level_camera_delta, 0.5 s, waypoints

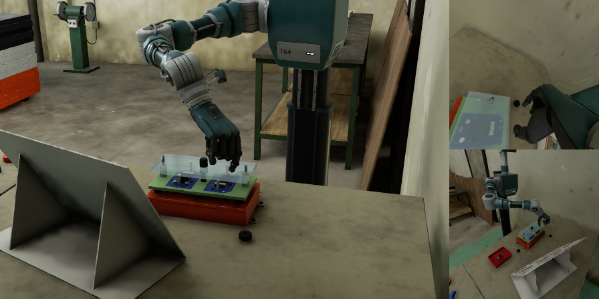R -6 473 1116, -1 100 1, 74 1 -67, 26, tips 14 18 124, 15 75 125, 7 43 74, -9 40 66, -21 39 59. Base. Camera 624, 0 37 93, 100 0 0

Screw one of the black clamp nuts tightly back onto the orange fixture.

R545525423499555501500t500500500i500500500m500500500r500500500l500500500 B500500500
